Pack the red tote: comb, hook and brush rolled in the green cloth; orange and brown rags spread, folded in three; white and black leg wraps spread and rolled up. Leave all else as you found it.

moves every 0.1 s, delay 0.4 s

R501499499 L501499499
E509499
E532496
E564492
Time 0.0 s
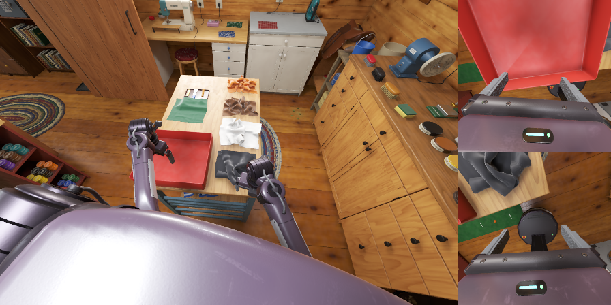C557 R521669311500600500595500468110e550625225 L417670354500600500595500468110e443624268 E518556

R500500498 E596487
E622484
E636482
E636482
E623484
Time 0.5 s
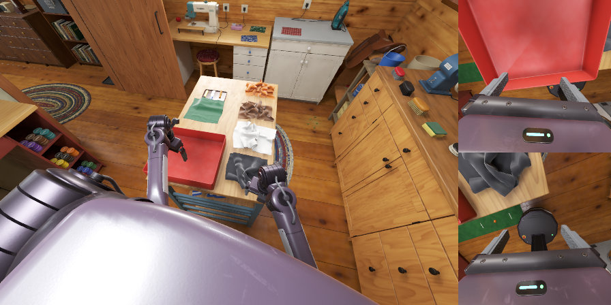C555 R537669303500600500585500448110e547626213 L447670369500600500585500448110e452625279 E531555

E598487
E564492
hold
L499499499
hold
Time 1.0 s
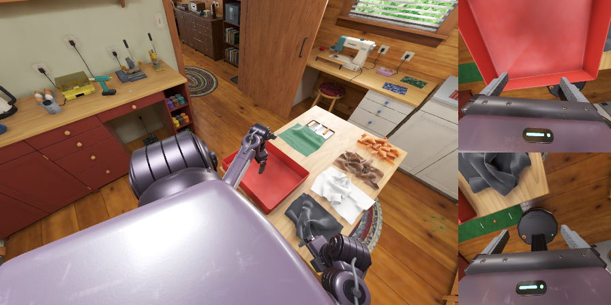C550 R572671260500600500532500405110e522627185 L544672369500600500532500405110e491626296 E571549

hold
hold
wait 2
E490502
E469506
E438511
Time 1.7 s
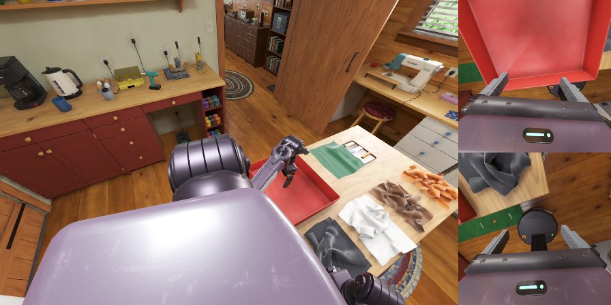C549 R575671251500600500521500402110e517628182 L559672362500600500521500402110e498627296 E577549

E407517
E379522
E360526
E349528
E349528
E360526
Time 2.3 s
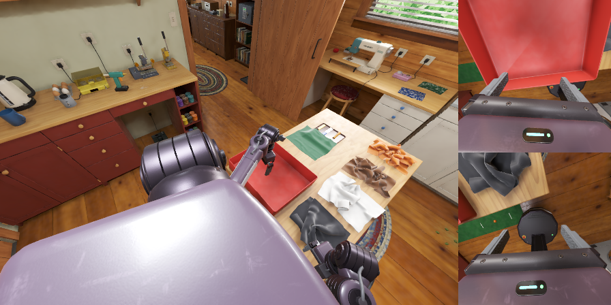C552 R566670273500600500548500412110e530627190 L520671375500600500548500412110e480626295 E561552

E380522
E407517
E441511
hold
hold
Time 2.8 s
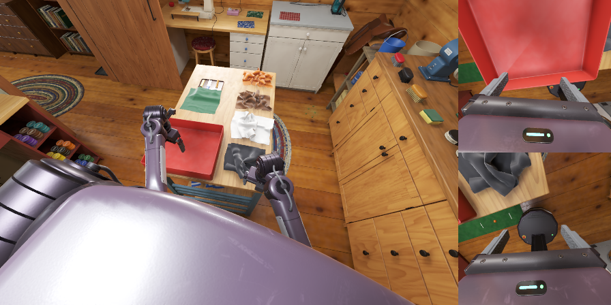C561 R517668313500600500596500473110e550624229 L412669352500600500596500473110e441623266 E515560

hold
hold
hold
hold
hold
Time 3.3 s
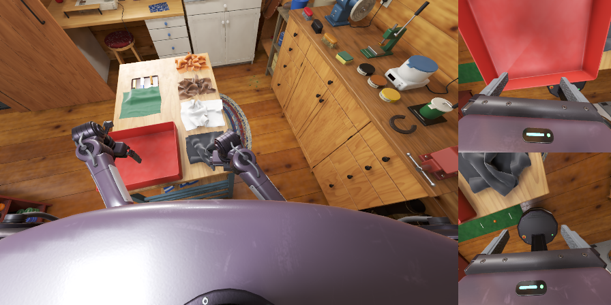C563 R496667316500600500600500499110e550624244 L384668326500600500600500499110e435623251 E500563

B499503500
B498509500
B496518500
B493526501
B491534501
B489542503
B487547502
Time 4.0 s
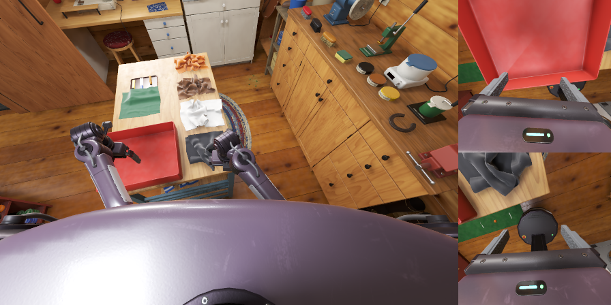C563 R495667316500600500600500499110e547624243 L383668325500600500600500499110e432623251 E500563

B487551501
B487554500
B486555500
B486555500
B486554500
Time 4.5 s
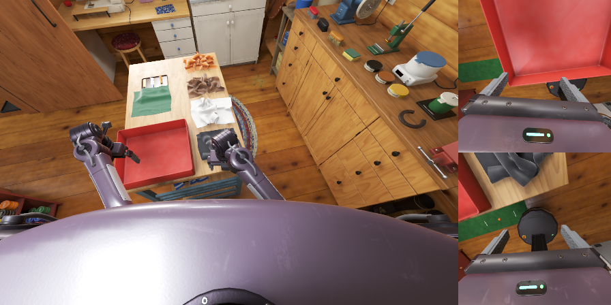C563 R493667318500600500600500499110e543624248 L381668327500600500600500499110e428623255 E500563

B486553501
B487551501
B488548501
B489542501
B491536501
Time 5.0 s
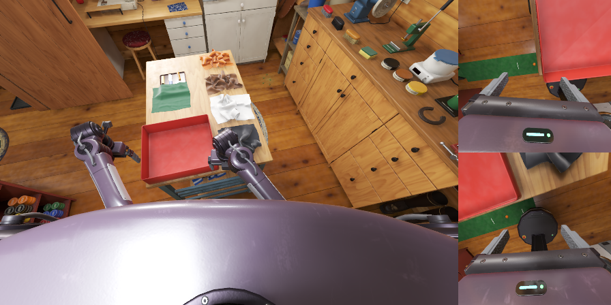C563 R494667318500600500600500499110e543624248 L382668328500600500600500499110e428623255 E500563

B492530501
B494522500
B497512500
hold
B500500500
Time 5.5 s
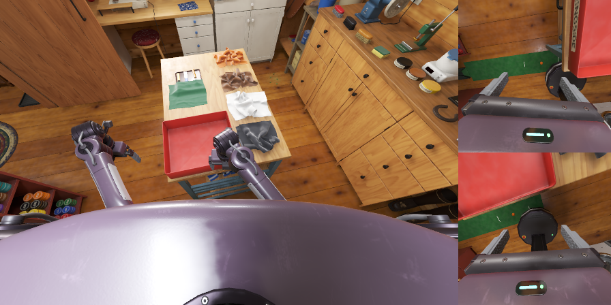C563 R496667320500600500600500499110e549624250 L384668329501600501600499499110e433623257 E500563

hold
B500502500
B499504500
B499505500
B499505500
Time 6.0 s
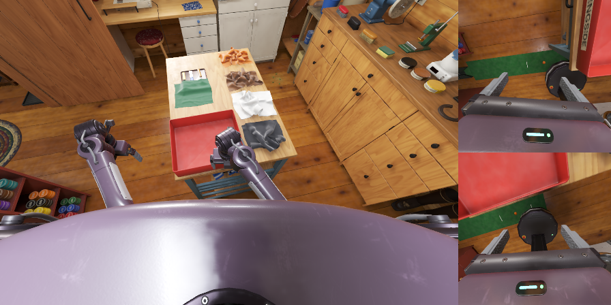C563 R496668320500600500600500499110e548624249 L384668330500600500600500499110e433623257 E500563

B498505500
B498506500
B498507500
B498508500
B498508500
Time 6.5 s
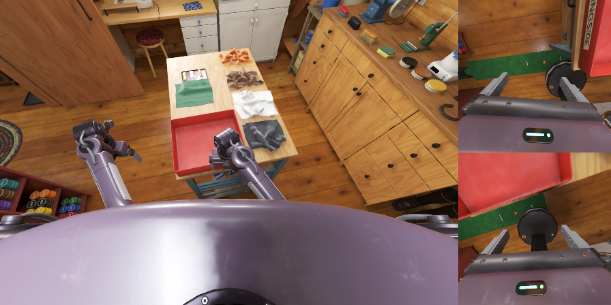C563 R496667320500600500600500499110e549624250 L384668330500600500600500499110e434623257 E500563

B498509500
B498509500
B498510500
B497510500
B497510500
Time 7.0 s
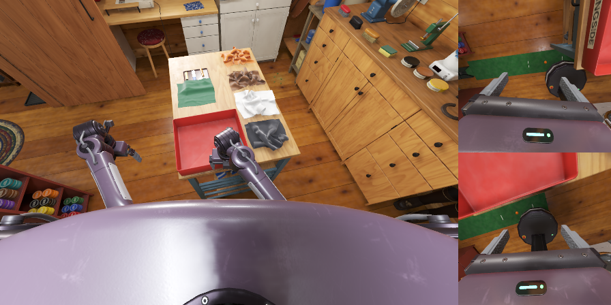C563 R496667320500600500600500499110e549624250 L384668330500600500600500499110e434623257 E500563

B497510501
B497510501
B498510500
B498510500
B497510500
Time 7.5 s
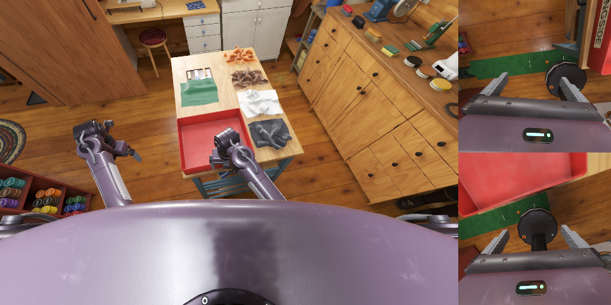C563 R496667320500600500600500499110e548624250 L384668330500600500600500499110e433623257 E500563

B497510500
B498510500
B498509500
B498508500
B498508500
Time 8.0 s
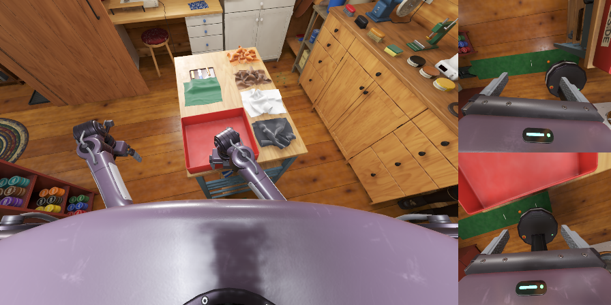C563 R496667320500600500600500499110e548624249 L384668329500600500600500499110e433623257 E500563

B498508500
B498507500
B498506500
B499505500
B499504500
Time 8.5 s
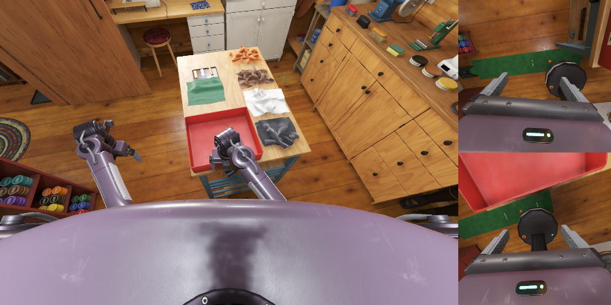C563 R496667320500600500600500499110e548624250 L384668330500600500600500499110e433623257 E500563

B499503501
B499503500
hold
hold
hold
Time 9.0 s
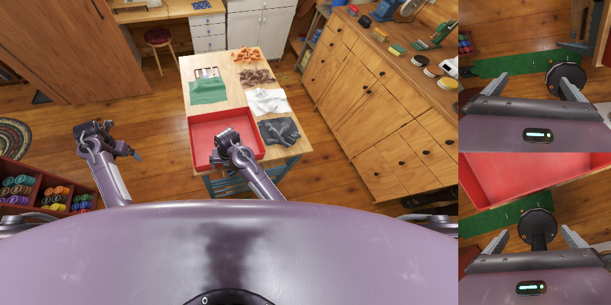C563 R496667320500600500600500499110e549624250 L384668330500600500600500499110e434623257 E500563

hold
L501501501
hold
hold
hold
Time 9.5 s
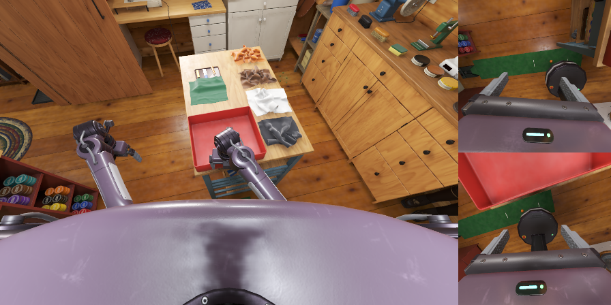C563 R496667320500600500600500499110e549624250 L384668330500600500600500499110e434623257 E500563

hold
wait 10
B497500500
B486500500
B472501500
B459502500
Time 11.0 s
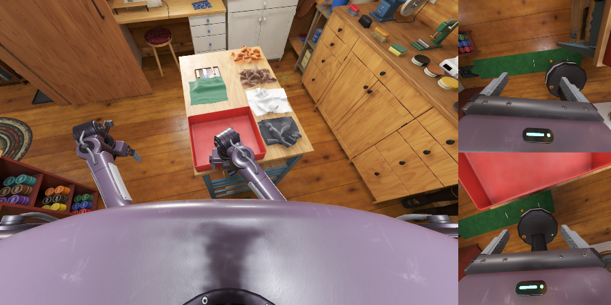C563 R496667320500600500600500499110e549624250 L384668329500600500600500499110e434623257 E500563

B449502500
B443502500
B441502500
B444502500
B450502500
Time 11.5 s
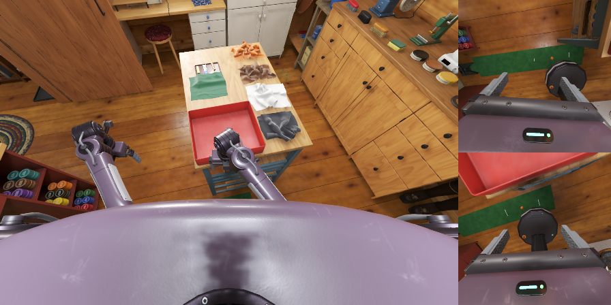C563 R495667318500600500600500499110e547624247 L383668327500600500600500499110e432623254 E500563

B460501500
B472500500
B486500500
B497501498
B501505495
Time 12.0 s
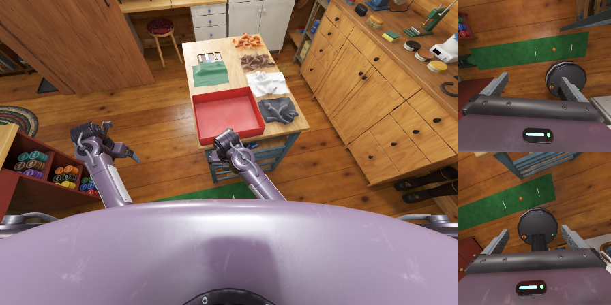C563 R497667317501600500600499499110e551624246 L384668326501600500600499499110e436623253 E500563

B499510491
B497514486
B496518482
B495523478
B494527474
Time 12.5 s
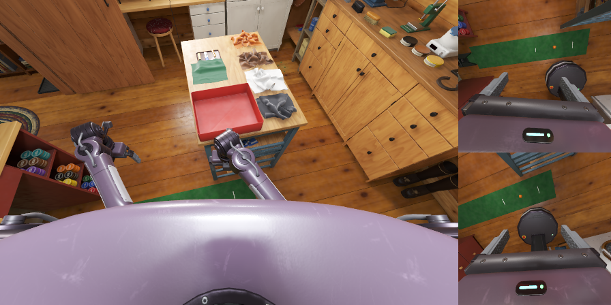C564 R495668316500600499600500499110e549623243 L383668325500600499600500499110e434623250 E500563

B494530469
B495534465
B494538462
B493541459
B492544456
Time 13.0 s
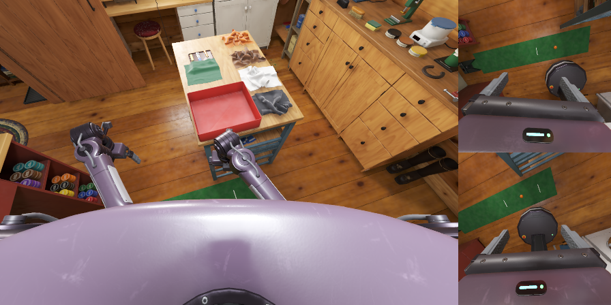C563 R496667316500600500600500499110e550624245 L384668326500600500600500499110e434623252 E500563

B492547453
B492550450
B492553447
B492555445
B491557443
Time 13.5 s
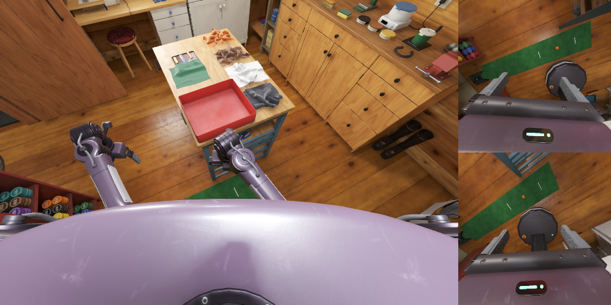C563 R496667316500600500600500499110e550624244 L383668326500600500600500499110e434623252 E500563

B491558442
B491560440
B492562439
B491562439
B491562439
